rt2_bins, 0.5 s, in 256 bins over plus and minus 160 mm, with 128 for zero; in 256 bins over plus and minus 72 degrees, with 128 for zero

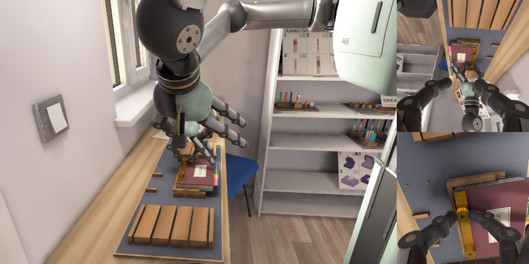R 567 -46 75, 0 1 -100, -100 10 0, 13, tips 0 -17 144, 23 96 135, 0 14 146, -23 94 136. L 522 214 272, -1 -57 -82, 100 -2 0, 30, tips 0 25 145, 23 -103 129, 0 -23 146, -23 -102 129. Base. Camera 473 642 455, 7 -92 -38, -100 -7 0

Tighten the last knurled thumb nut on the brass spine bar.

0 128 128 128 128 128 68 227 128 112 135 128 130 126 128 151 139 128 130 126 128 128 128 128 128 128 194 128 128 128 128 128 128 128 128 128 128 128 128 128 128 128
